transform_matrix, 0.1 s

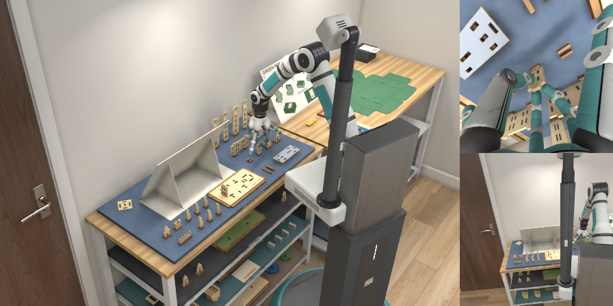R 561 53 88, 0 0 -100, 95 30 0, 19, tips 0 -18 146, 111 -36 131, 10 14 146, -10 15 146, -112 -37 129. Base. Camera -1073 1237 1461, 69 -43 -58, -54 -84 -1
matrix: -0.299 0.954 0.001 0.561 0.954 0.299 -0.002 0.053 -0.003 0.000 -1.000 0.088; gripper: 0.019; thumb: 0.000 -0.018 0.146; index: 0.111 -0.036 0.131; middle: 0.010 0.014 0.146; ring: -0.010 0.015 0.146; little: -0.112 -0.037 0.129
base: 0.000 0.000 0.000

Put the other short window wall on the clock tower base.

matrix: -0.299 0.954 0.003 0.560 0.954 0.299 -0.002 0.053 -0.003 0.002 -1.000 0.082; index: 0.114 -0.037 0.128; little: -0.112 -0.036 0.130
